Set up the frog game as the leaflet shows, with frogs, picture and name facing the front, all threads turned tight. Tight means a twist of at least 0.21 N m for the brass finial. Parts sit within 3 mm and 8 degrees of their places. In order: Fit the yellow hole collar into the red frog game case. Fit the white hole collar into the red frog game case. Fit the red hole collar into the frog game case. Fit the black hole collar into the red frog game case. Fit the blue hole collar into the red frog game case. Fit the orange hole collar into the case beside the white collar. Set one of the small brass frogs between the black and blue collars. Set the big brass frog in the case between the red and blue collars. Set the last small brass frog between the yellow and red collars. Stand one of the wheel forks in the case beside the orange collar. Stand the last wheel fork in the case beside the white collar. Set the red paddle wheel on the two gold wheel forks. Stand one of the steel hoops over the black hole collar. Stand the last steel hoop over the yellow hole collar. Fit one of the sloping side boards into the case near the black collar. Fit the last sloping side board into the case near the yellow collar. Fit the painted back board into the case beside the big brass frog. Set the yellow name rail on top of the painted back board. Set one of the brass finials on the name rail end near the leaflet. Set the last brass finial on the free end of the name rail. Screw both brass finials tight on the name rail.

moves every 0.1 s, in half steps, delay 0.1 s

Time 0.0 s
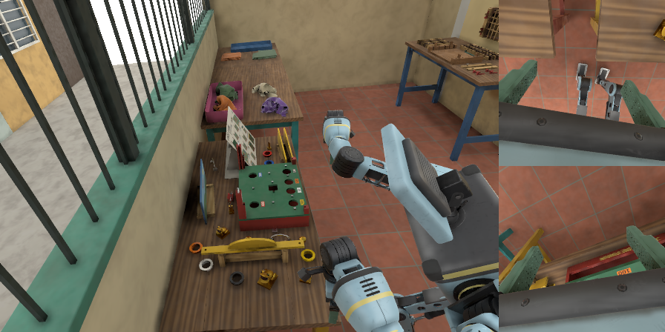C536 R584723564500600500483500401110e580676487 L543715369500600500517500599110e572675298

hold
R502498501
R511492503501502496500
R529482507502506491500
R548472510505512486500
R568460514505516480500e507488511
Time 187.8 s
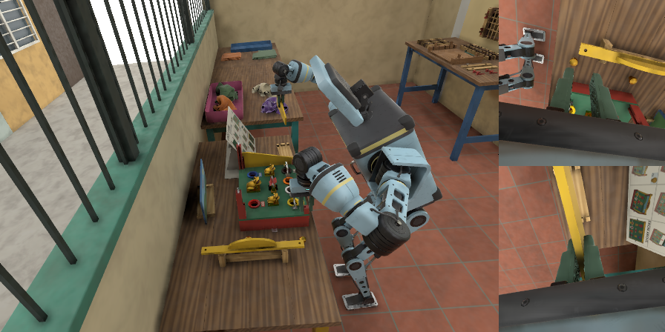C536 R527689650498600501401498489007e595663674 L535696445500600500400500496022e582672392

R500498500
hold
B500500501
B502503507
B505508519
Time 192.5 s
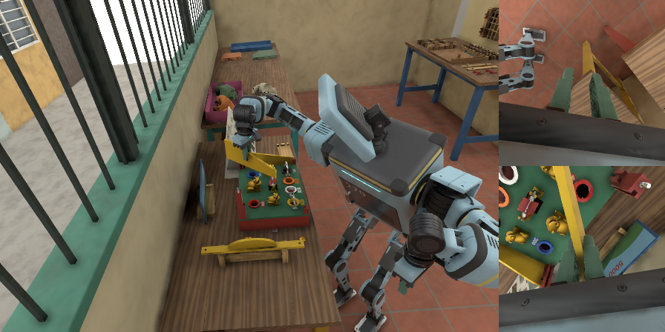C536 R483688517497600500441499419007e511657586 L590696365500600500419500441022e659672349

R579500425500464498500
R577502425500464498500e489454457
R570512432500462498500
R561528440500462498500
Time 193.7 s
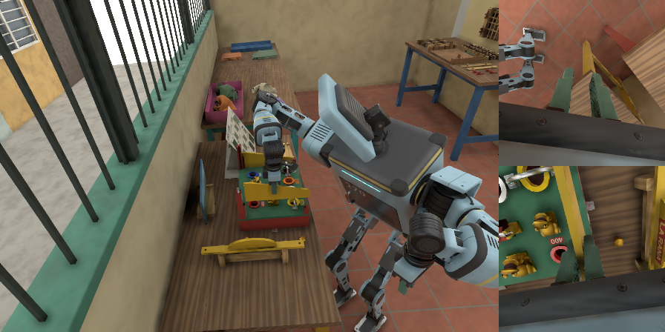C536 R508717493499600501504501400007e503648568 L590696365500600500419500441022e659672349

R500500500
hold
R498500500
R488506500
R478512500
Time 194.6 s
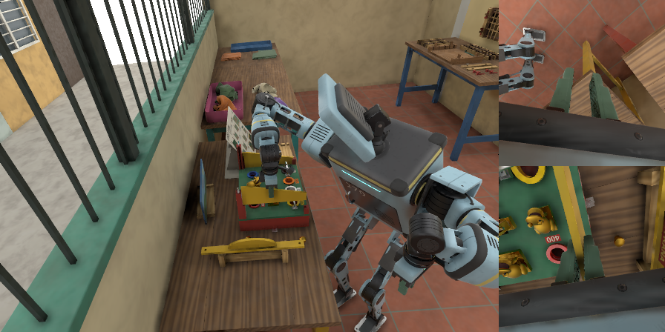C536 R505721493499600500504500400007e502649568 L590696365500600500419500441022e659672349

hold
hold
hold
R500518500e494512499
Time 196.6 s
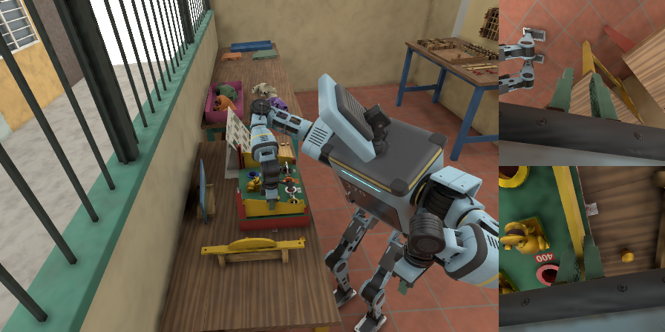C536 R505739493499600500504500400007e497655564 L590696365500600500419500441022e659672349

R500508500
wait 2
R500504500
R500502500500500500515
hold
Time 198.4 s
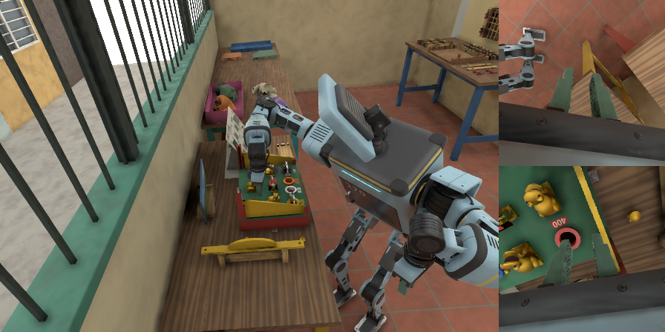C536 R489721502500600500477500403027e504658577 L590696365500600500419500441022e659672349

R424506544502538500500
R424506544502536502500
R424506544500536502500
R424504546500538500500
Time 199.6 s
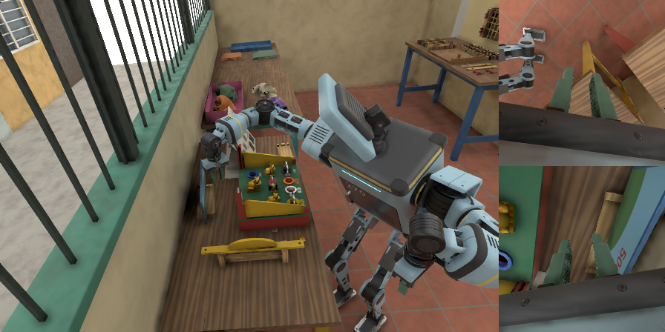C536 R439725531501600500412501453027e502661576 L590696365500600500419500441022e659672349

R426504544500536502500
R430504542500534502500
R435504539500532502500
R448502531500526500500
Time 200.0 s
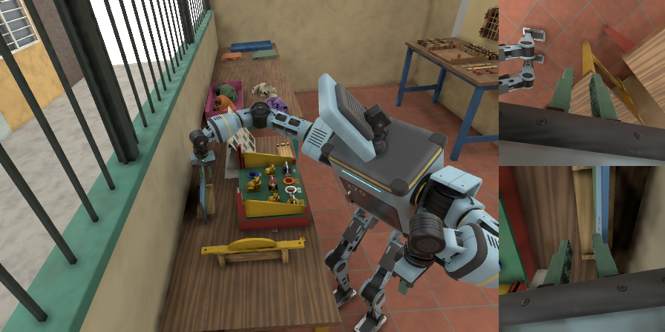C536 R426726540501600500403501475027e498661569 L590696365500600500419500441022e659672349

R465502520500516500500
R481500509500508502500
hold
R500500500
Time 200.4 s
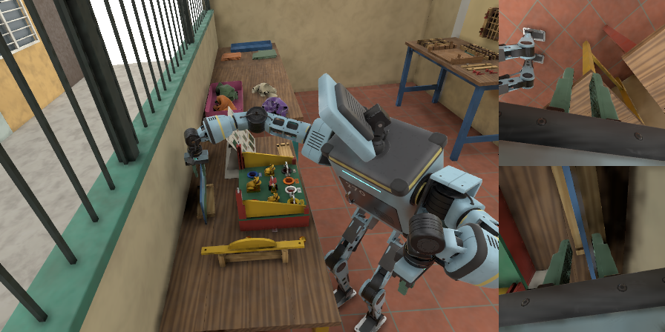C536 R419726543500600500401500486027e494663561 L590696365500600500419500441022e659672349

hold
R500504500
R498526498
R498548498
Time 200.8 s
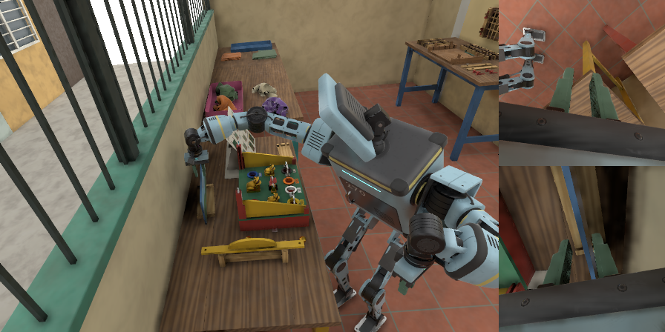C536 R419728543500600500401500485027e494663561 L590696365500600500419500441022e659672349

R498556498
R498552500
R500542500e496522501
R500530500e498518502
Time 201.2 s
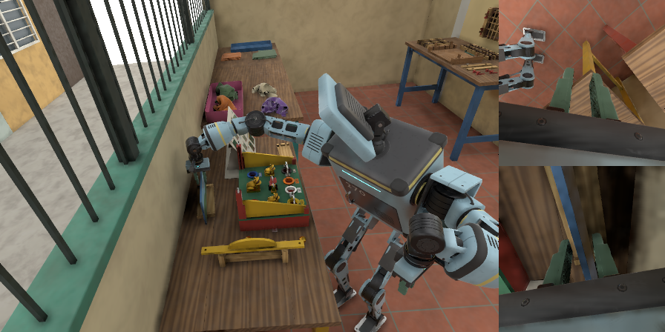C536 R419738543500600500401500485027e492667560 L590696365500600500419500441022e659672349

R500516500
R500504500
hold
R500500500500500500472
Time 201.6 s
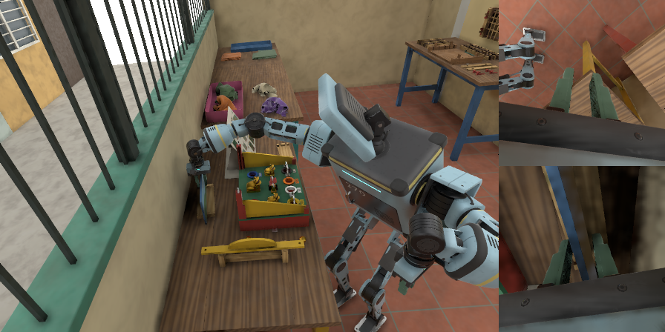C536 R419741543500600500401500485027e492669560 L590696365500600500419500441022e659672349

hold
R500500500
hold
R500496500
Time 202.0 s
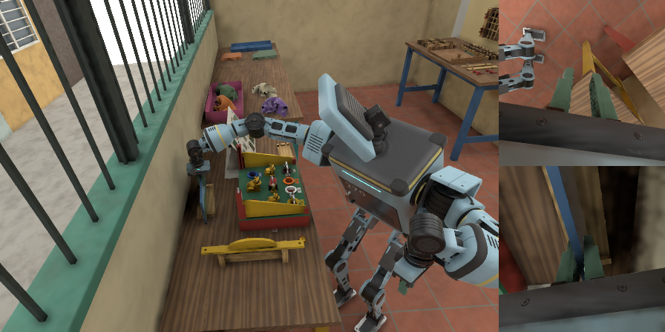C536 R419741543500600500401500485007e492669560 L590696365500600500419500441022e659672349

R500480500
R500458500
R502442500
R502438500
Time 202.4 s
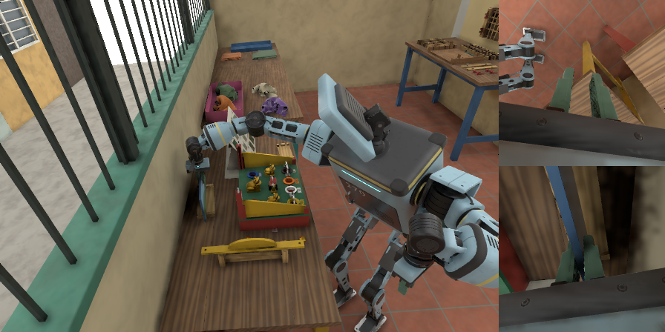C536 R419736543500600500401500485008e493668560 L590696365500600500419500441022e659672349

R500448500
R500464500
R500482498
hold
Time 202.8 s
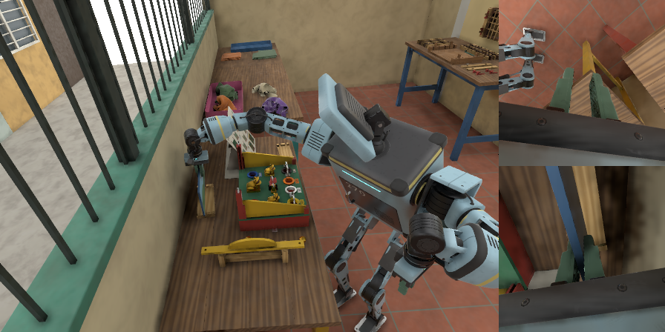C536 R419726543500600500401500485008e494663561 L590696365500600500419500441022e659672349

hold
R500498500
R500492500
R500468500
R500440500
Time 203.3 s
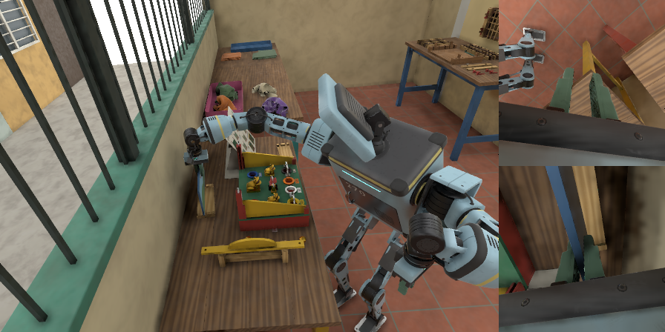C536 R419725543500600500401500485008e494663560 L590696365500600500419500441022e659672349

R502412500
R502396500
R500390500
R502390500
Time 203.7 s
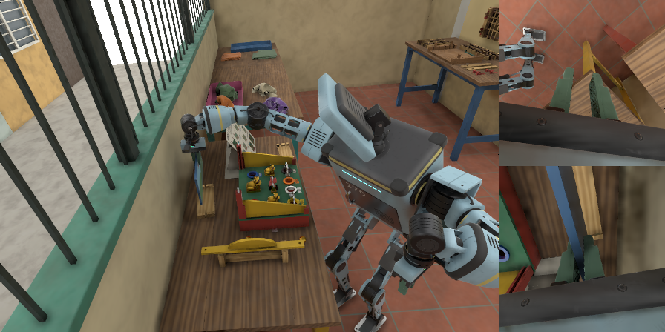C536 R419702543500600500401500485008e494654556 L590696365500600500419500441022e659672349

R508392499
R518400497500502500500
R532430497
R544460497500502498500e531476556
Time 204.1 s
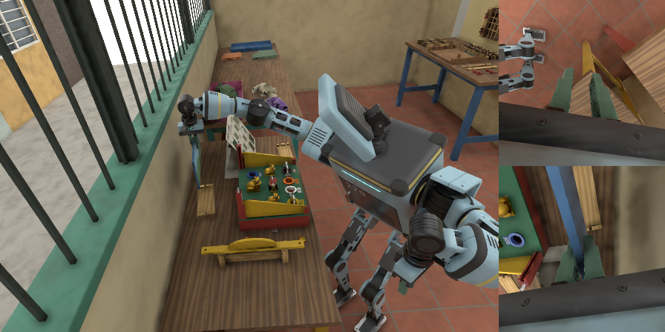C536 R421683542500600500401500486008e495649550 L590696365500600500419500441022e659672349

R550478498500504498500
R556482497
R572488493498504500500
R588496492498504500500
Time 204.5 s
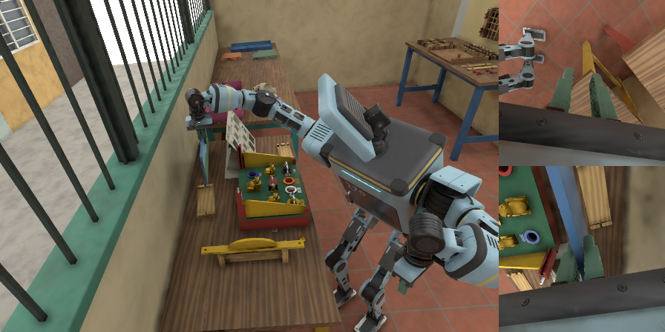C536 R435678542500600500401500489008e505644569 L590696365500600500419500441022e659672349

R598498493500504498500e547516582
R604498492500506498500e552510571
R606502489500506498500e554504562
R602506490500506498500e553500552
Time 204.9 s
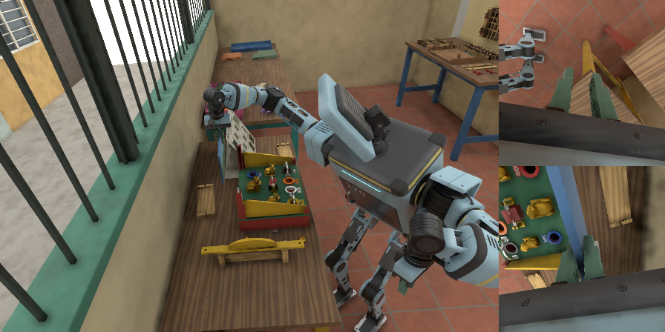C536 R457678540499600500400499494008e516647585 L590696365500600500419500441022e659672349

R574516492e540498536
R540528496e524502523
R516524499e512500510
hold
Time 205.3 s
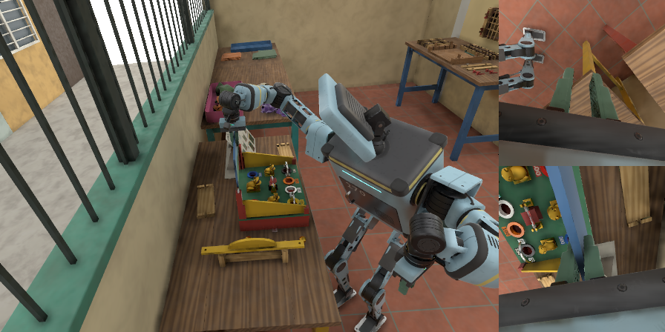C536 R468683539500600500400500495008e522648591 L590696365500600500419500441022e659672349

hold
hold
hold
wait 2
R500500502
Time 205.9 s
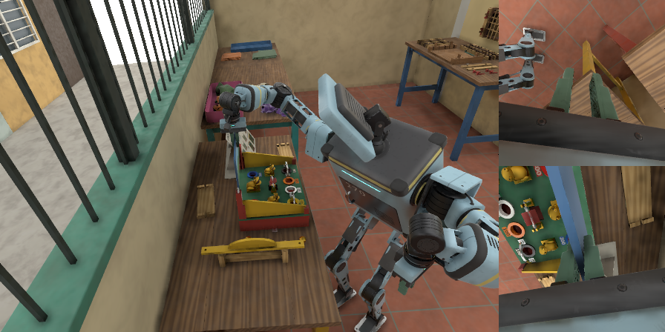C536 R468683539500600500400500495008e522647591 L590696365500600500419500441022e659672349

hold
R500498500
hold
hold
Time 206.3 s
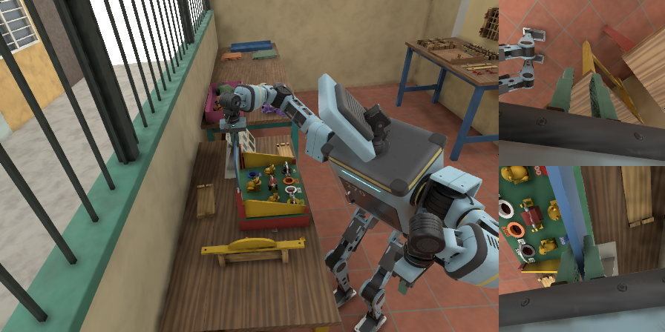C536 R468683539500600500400500495008e522648591 L590696365500600500419500441022e659672349

R500504502500502500500e502500502
R501510504e507498505
R500512502e509494503
R500512502e508492501
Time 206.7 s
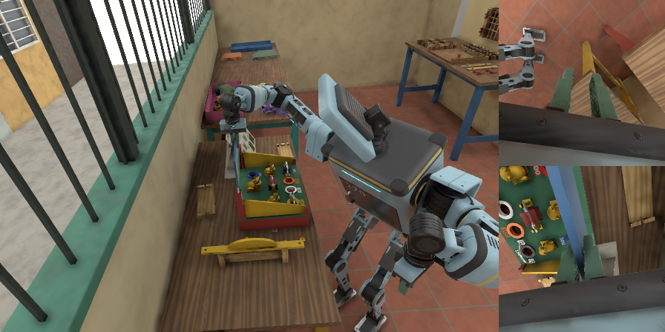C536 R468685540500600500400500496008e523647592 L590696365500600500419500441022e659672349

R500512500e505498503
R500510500e501504504
Re500504502
hold
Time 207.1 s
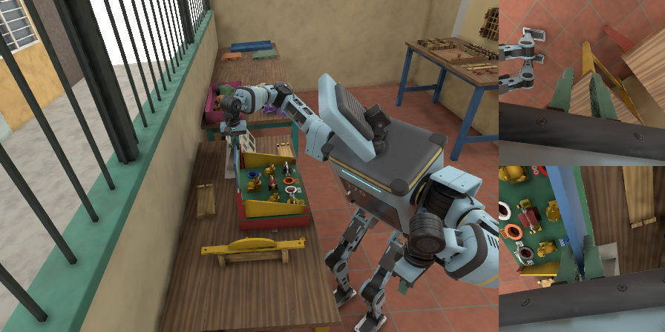C536 R468688540500600500400500496008e523647592 L590696365500600500419500441022e659672349

hold
hold
hold
hold
R500522498
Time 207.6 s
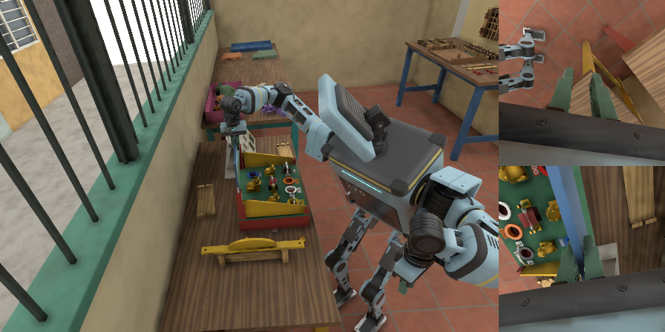C536 R468688540500600500400500496008e523647592 L590696365500600500419500441022e659672349

R502544498
R500556500
R500554500
R500556500
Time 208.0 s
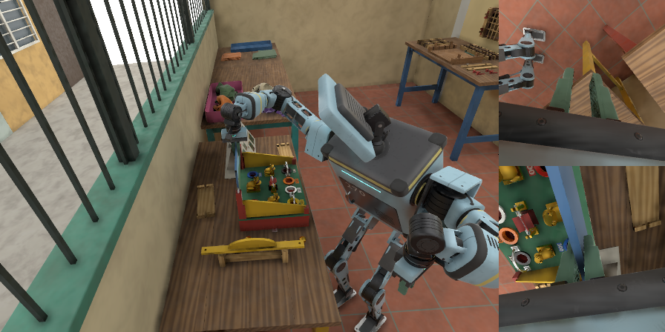C536 R468699540500600500400500496008e522654594 L590696365500600500419500441022e659672349

R502554500
R502554500
R500554500
R500554500
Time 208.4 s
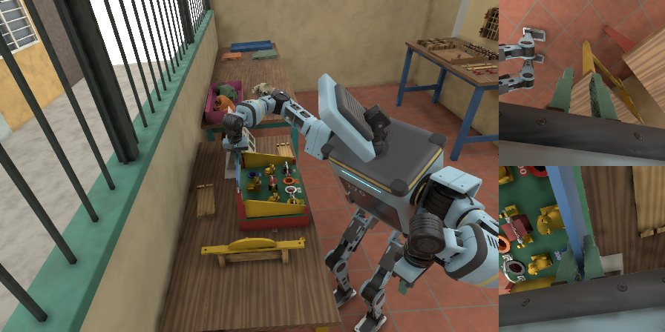C536 R468711540500600500400500496008e521659596 L590696365500600500419500441022e659672349

R500552500
R500542500
R502528500
R502520500
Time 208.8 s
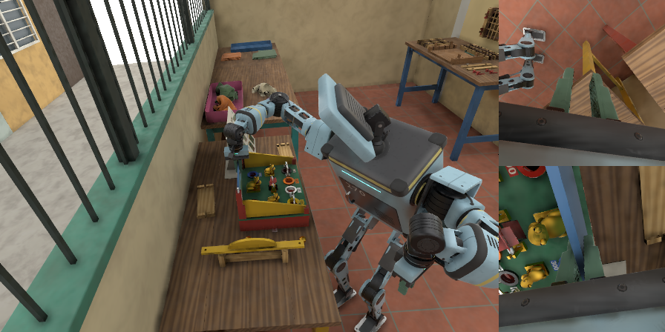C536 R468721540500600500400500496008e521661596 L590696365500600500419500441022e659672349

R500516500
R500510500
hold
hold
R500500500
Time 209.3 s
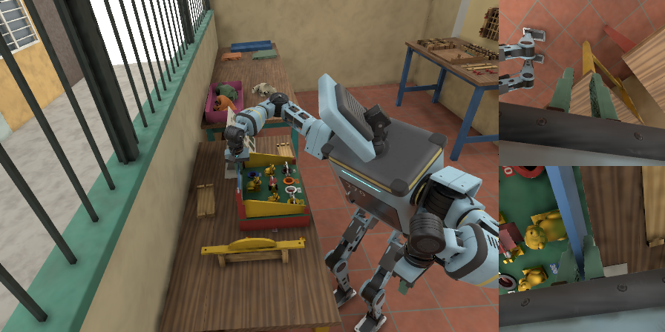C536 R468723540500600500400500496008e521662596 L590696365500600500419500441022e659672349

R500500500500500500538
hold
hold
hold
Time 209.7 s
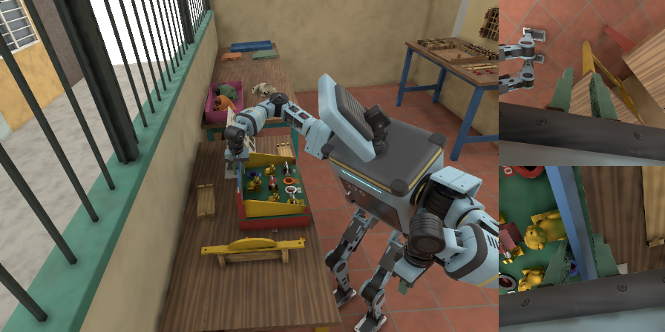C536 R468723540500600500400500496036e521662596 L590696365500600500419500441022e659672349

hold
hold
R500498500
R500488500
R500480500
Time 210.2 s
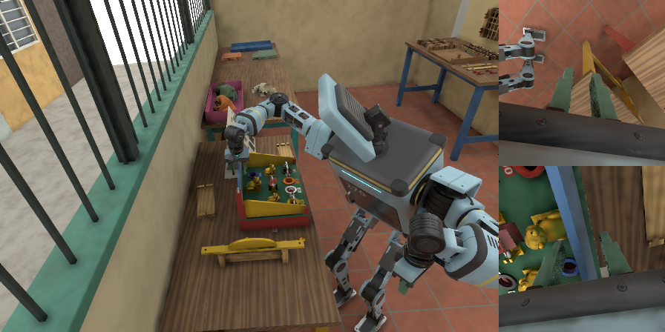C536 R468722540500600500400500496046e521662596 L590696365500600500419500441022e659672349

R500484500
hold
hold
hold
Re498512502
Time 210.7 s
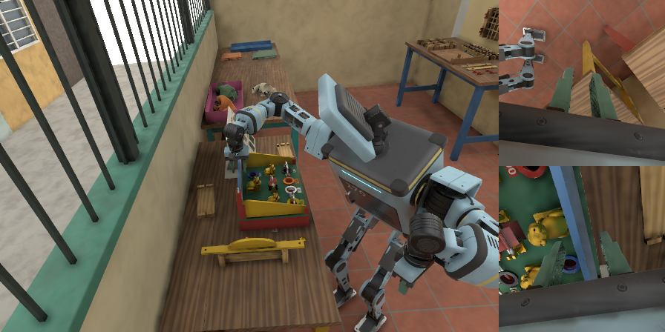C536 R468720540500600500400500496046e521661596 L590696365500600500419500441022e659672349

Re497530507
Re493542505
Re492540503
Re494536503
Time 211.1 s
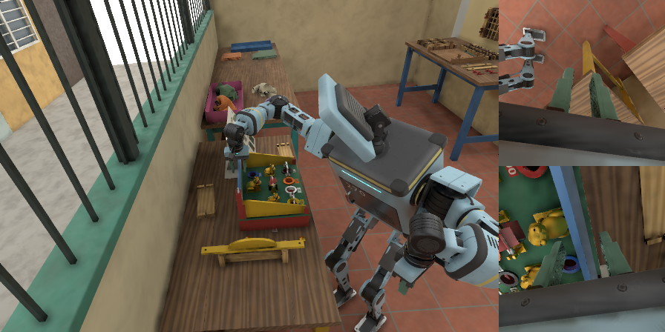C536 R468720540500600500400500496046e520668597 L590696365500600500419500441022e659672349

Re496530503
hold
Re498518502
hold
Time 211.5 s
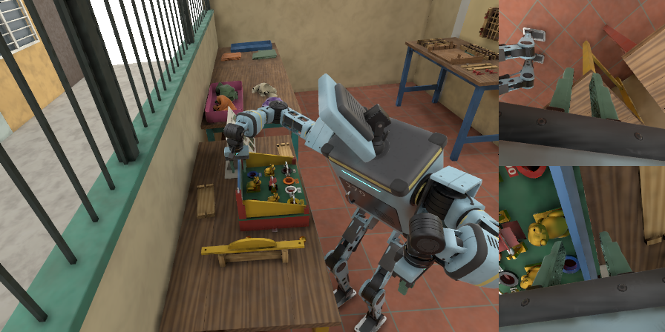C536 R468720540500600500400500496046e519673597 L590696365500600500419500441022e659672349

Re496518501
hold
hold
R500500500e496510501
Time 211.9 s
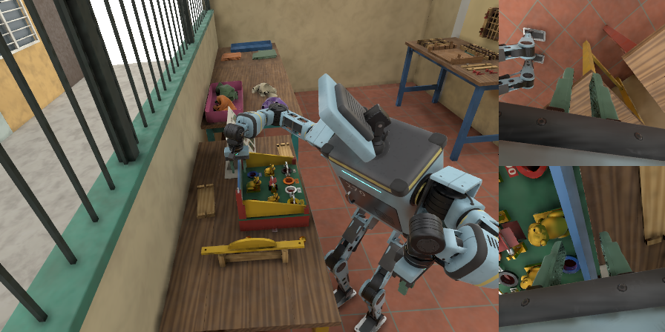C536 R468720540500600500400500496046e519676597 L590696365500600500419500441022e659672349

Re494514501
hold
hold
Re498508498 Le500500498
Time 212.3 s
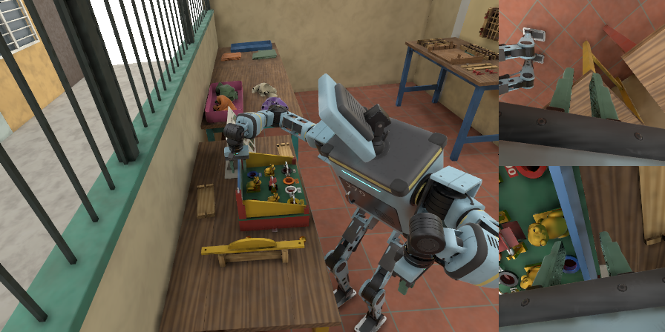C536 R468720540500600500400500497046e518677597 L590696365500600500419500441022e659672349

R500500500500498502500
hold
R500498500500500500500
hold
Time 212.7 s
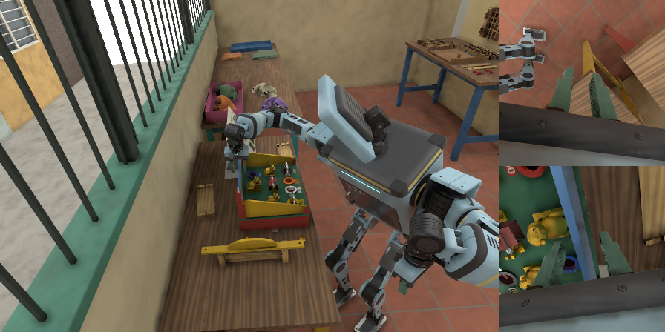C536 R468720540499600500400499496046e518678597 L590696365500600500419500441022e659672349

hold
hold
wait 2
R500472500
R502442498500498500500
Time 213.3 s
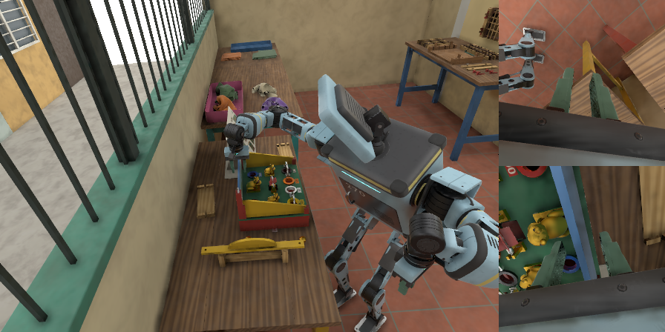C536 R468720540500600500400500496046e518678597 L590696365500600500419500441022e659672349

R510430484500492500500
R519436469502482500500
R529460455502472500500
R536486444500466500486
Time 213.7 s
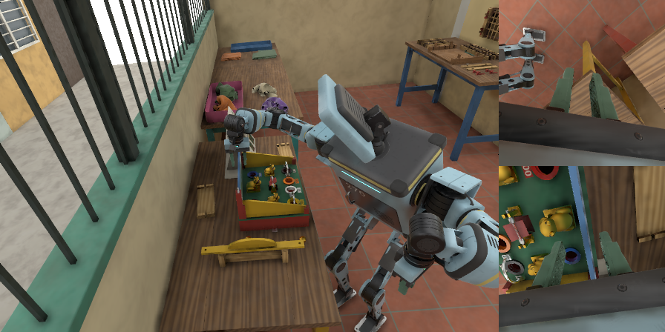C536 R471705535500600500401500486046e512680592 L590696365500600500419500441022e659672349

R539500441500464500500
R539502439500464500500
R539500439500464500500
R539500439500464500500
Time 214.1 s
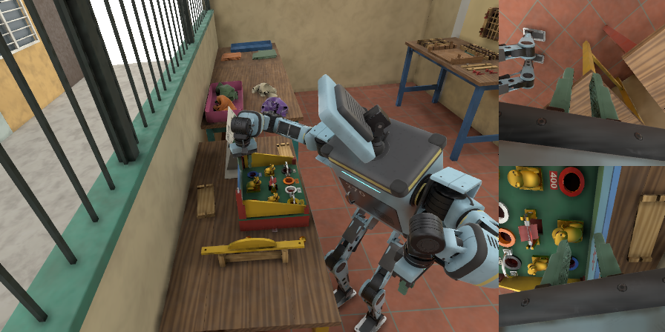C536 R478705524499600500407499463032e508682588 L590696365500600500419500441022e659672349

R539500439500464498500
R537502437502464498500e464504449
R530502434502464500500e466498449
R521502430500462500500e464502441
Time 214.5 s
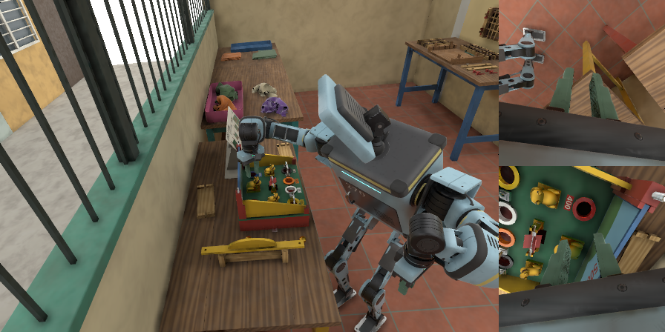C536 R488705509500600501423500437032e498684575 L590696365500600500419500441022e659672349

R512504425500462500500e465498435
R506506424500464500500e469488434
R499504419498464500500e474476435
R493506416500464498500e476470435
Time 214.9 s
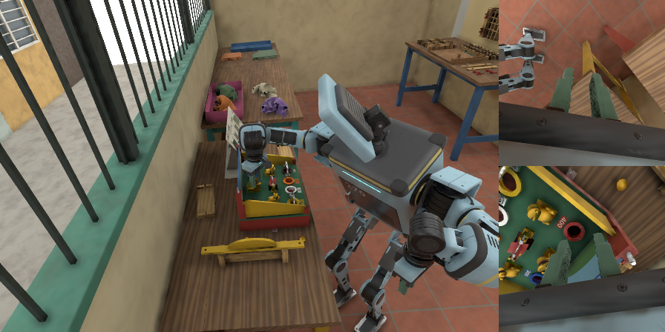C536 R490706495499600501441500420032e493683564 L590696365500600500419500441022e659672349

R486504413500464500500e480458428
R484504413500464500500e485456431
R484506411498464500500e489456431
R484510413500464500500e490474425
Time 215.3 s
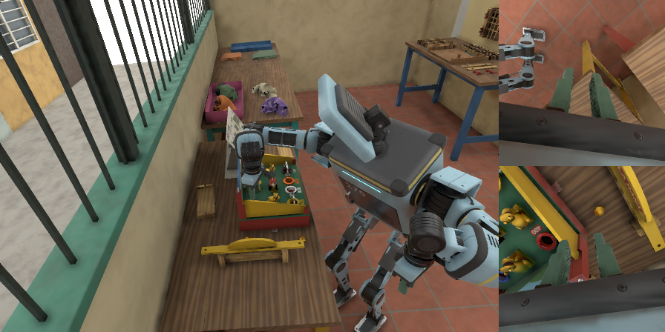C536 R487707473500600501468501405032e488672544 L590697365500600500419500441022e659672349

R484504411498464502500e493486420
R484516413498464500500e496500422
R486542425498468500500
R489570443500476500500
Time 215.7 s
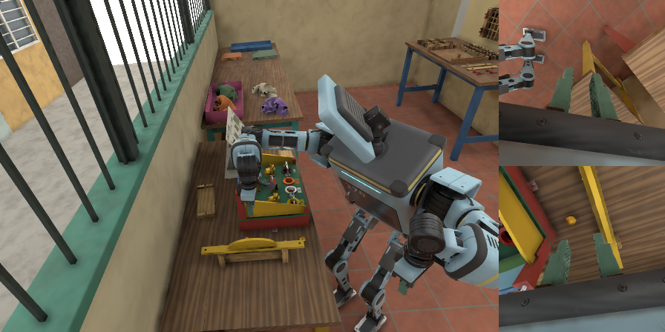C536 R484710455500600501495501400032e487672528 L590696365500600500419500441022e659673349

R493586467500486500500
R498588488
R500572500498500500500
R500550502
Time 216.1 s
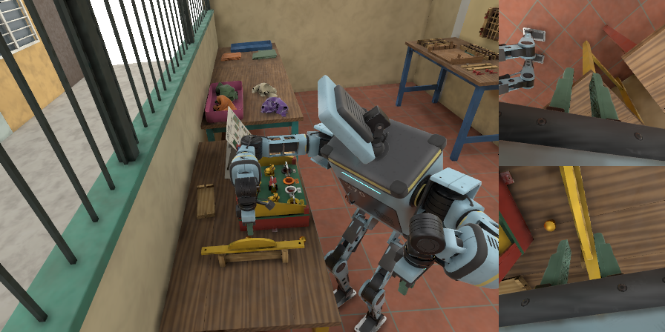C536 R482728449499600501504502400032e486680524 L590696365500600500419500441022e659673349

R500526500
R500508500
hold
hold
